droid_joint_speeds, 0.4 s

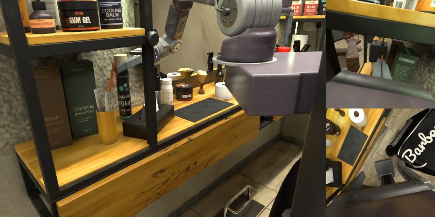R joints -30 26 90 0 64 30, 407 10 313, 0 0 -100, 0 -100 0, 110. L joints 24 67 79 -65 90 -36, 290 546 248, -69 69 -23, 72 69 -8, 3. Torso joints 841. Camera -531 353 412, 93 5 -36, 4 -100 -3

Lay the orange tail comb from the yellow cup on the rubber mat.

[0.00, -0.01, 0.01, 0.00, 0.00, 0.00, 0.00, -0.34, 0.17, -0.23, -0.10, 0.48, -0.12, 0.96, 0.000]
